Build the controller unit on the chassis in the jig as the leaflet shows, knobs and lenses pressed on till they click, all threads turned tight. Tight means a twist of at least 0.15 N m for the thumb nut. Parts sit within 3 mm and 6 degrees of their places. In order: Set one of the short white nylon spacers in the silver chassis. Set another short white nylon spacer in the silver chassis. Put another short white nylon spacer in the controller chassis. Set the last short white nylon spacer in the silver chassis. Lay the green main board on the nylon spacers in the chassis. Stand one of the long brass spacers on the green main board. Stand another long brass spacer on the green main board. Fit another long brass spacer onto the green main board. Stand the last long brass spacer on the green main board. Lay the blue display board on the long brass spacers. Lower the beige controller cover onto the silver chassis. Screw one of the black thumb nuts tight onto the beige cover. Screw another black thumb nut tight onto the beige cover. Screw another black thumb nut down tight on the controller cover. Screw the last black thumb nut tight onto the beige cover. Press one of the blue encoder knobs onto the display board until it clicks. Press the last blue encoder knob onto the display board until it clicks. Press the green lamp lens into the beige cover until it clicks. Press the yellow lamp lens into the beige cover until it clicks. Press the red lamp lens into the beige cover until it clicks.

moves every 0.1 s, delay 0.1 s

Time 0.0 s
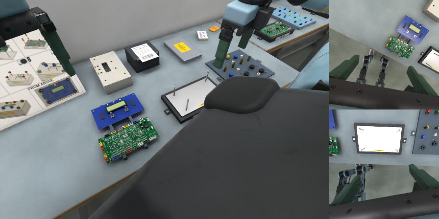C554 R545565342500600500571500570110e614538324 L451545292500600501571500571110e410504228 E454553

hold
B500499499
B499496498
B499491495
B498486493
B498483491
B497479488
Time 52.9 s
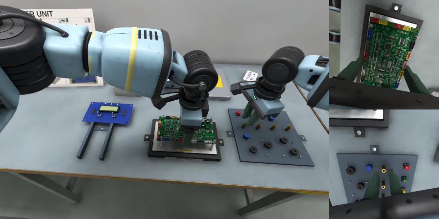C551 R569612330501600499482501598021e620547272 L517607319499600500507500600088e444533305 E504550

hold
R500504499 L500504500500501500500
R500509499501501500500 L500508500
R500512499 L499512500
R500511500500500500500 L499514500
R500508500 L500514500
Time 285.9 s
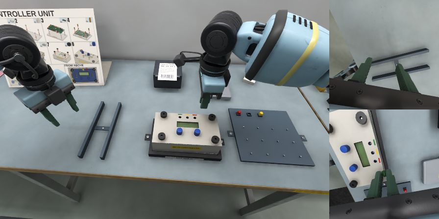C551 R527594332502600500507499600011e591544290 L427596325500600500555500583055e370532274 E504550

R467511493e477506506
R484512496
R495510499
R499505500
hold
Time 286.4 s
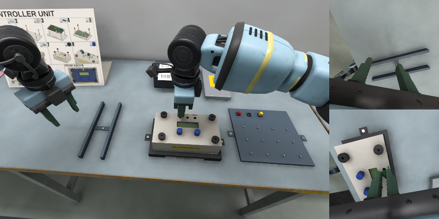C551 R512600329502600500507499600011e581547293 L427596325500600500555500583055e370532274 E504550

hold
hold
R500502500500500501500
R500505500
R500506500
R500506500
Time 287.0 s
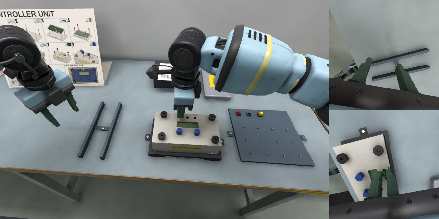C551 R512601329501600500507500600011e581548293 L427596325500600500555500583055e370532274 E504550

hold
hold
hold
R500503500
R500506500
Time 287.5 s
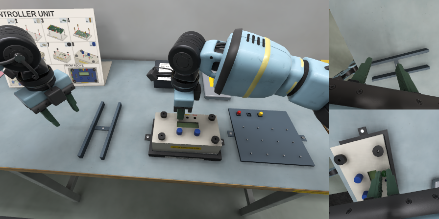C551 R512603329501600501507499600011e581549293 L427596325500600500555500583055e370532274 E504550

R500508500
R500511500
R500514500
R500516500
hold
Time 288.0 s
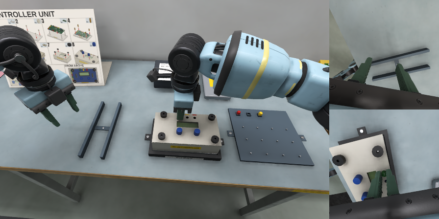C551 R512604330500600501507499600012e581550294 L427596325500600500555500583055e370532274 E504550

hold
hold
hold
R500509500
R500505500
R500501500
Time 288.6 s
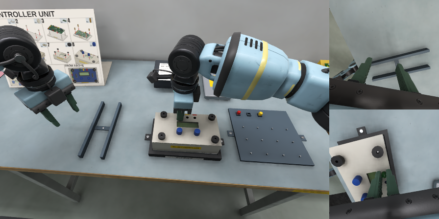C551 R512605329500600501507499600011e581551294 L427596325500600500555500583055e370532274 E504550

R500498500
R500497500
hold
hold
R500497500500500500510
hold
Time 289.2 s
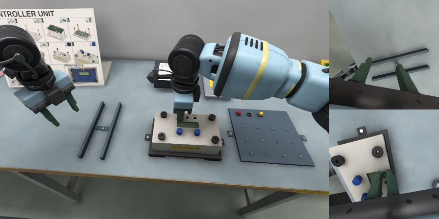C551 R512604329501600500507500600011e581550293 L427596325500600500555500583055e370532274 E504550

hold
hold
R500498500
R500491500
R509485501
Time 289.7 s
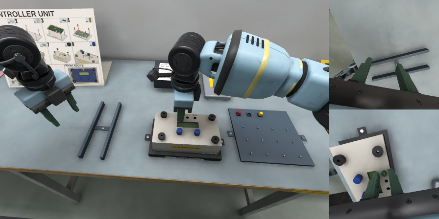C551 R512603329501600500507500600021e581550293 L427596325500600500555500583055e370532274 E504550

R523483504
R538486507e529490492
R548493509e534492489
R553498510
R554501510
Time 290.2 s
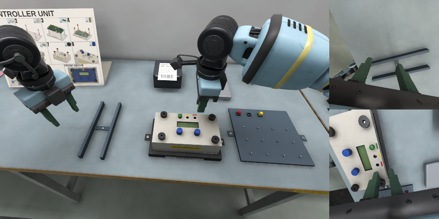C551 R533596333500600500507500600021e596545288 L427596325500600500555500583055e370532274 E504550

R555503510
R554506510
R553507510e526500483
R552508510e523498484
R552511510500501499500
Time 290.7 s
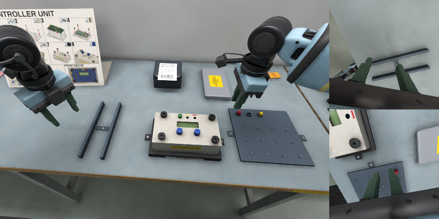C551 R560598338500600500507500600021e610547280 L427596325500600500555500583055e370532274 E504550

R553514510
R549516510
R544520508
R532520506
R518517503
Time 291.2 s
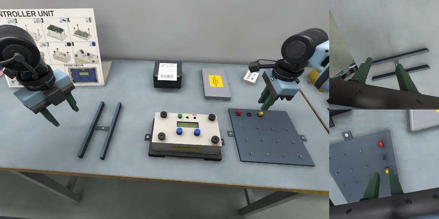C551 R587607342501600500507500600021e619549273 L427596325500600500555500583055e370532274 E504550

R506511502
R501505500
hold
hold
hold
R500505501
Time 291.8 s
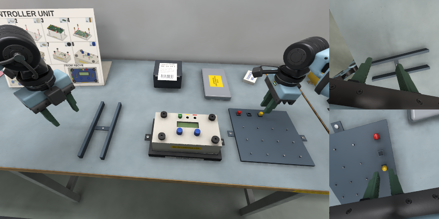C551 R590611343501600500507500600021e619552272 L427596325500600500555500583055e370532274 E504550

R500511501
R500515500
R500515500e499503500
R500511500
R500505501
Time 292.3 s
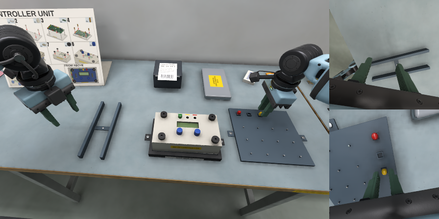C551 R590618343501600500507500600021e619554272 L427596325500600500555500583055e370532274 E504550

hold
hold
R500500500500500500479
hold
hold
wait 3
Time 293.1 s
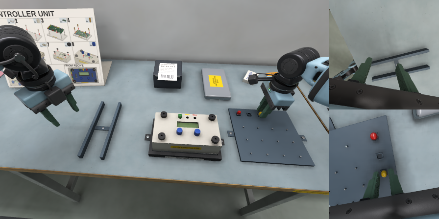C551 R590619343501600500507500600019e618554272 L427596325500600500555500583055e370532274 E504550

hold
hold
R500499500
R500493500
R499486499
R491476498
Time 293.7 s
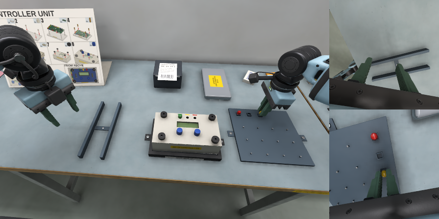C551 R590616343501600500507500600011e619554272 L427596325500600500555500583055e370532274 E504550

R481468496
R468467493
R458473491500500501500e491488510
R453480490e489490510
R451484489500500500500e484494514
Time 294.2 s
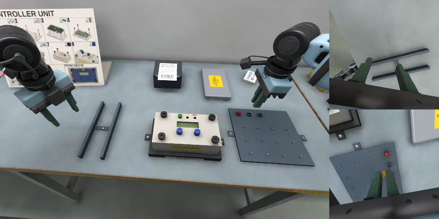C551 R574601340501600500507499600011e617548274 L427596325500600500555500583055e370532274 E504550

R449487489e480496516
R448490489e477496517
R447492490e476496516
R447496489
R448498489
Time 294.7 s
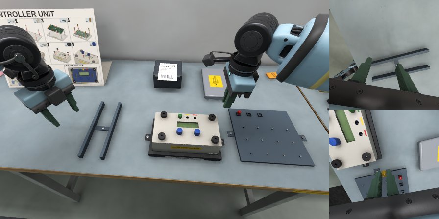C551 R545595334501600501507499600011e606545283 L427596325500600500555500583055e370532274 E504550

R449500489
R452505490
R459508492e471502511
R474511495
R489511497
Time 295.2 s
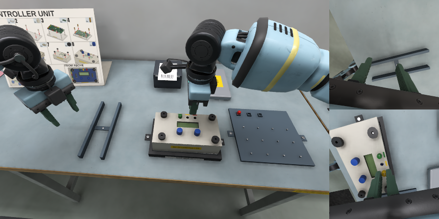C551 R520597329501600501507499600011e589546291 L427596325500600500555500583055e371532274 E504550

R498507499
R500502500
hold
hold
R500503500
R500505500
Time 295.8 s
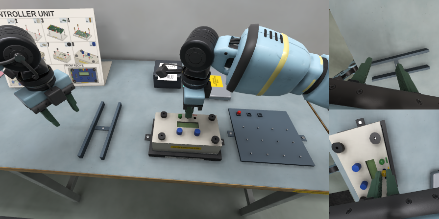C551 R518600328501600501507499600011e587548292 L427596325500600500555500583055e370532274 E504550

R499506500
R499506500
R500504500
hold
hold
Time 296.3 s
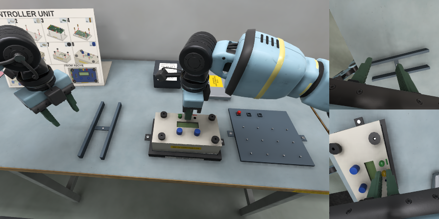C551 R518603328501600501507499600011e586549292 L427596325500600500555500583055e370532274 E504550

R500502500
R500505500
R500508500
R500512500
R500515500
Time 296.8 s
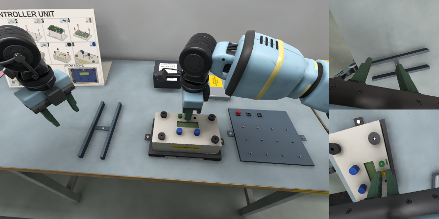C551 R518603329501600501507499600011e586550292 L427596325500600500555500583055e370532274 E504550

R500516500
R500516500
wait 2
R500510500
R500506500
R500502500
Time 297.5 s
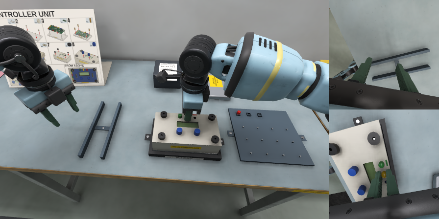C551 R518604329501600501507499600011e586550292 L427596325500600500555500583055e370532274 E504550

R500499500
R500498500
hold
hold
R500498500500500500510
hold
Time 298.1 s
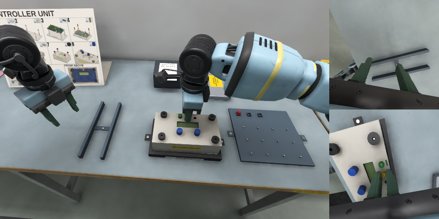C551 R518604329501600501507499600011e586550292 L427596325500600500555500583055e370532274 E504550

hold
hold
R500497500
R500492499
R505488501
R515485505
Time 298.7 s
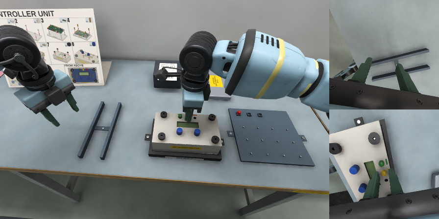C551 R518602328501600501507499600021e586549292 L427596325500600500555500583055e370532274 E504550

R527488509e519491494
R537494512e526493490
R544499514500501500500
R545503515
R545507514
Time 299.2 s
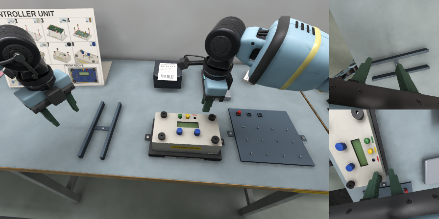C551 R534597334501600501508499600021e597546288 L427596325500600500555500583055e370532274 E504550

R545509515
R544512515
R543515514e516503490
R540518512e513502492
R532519510e509507493
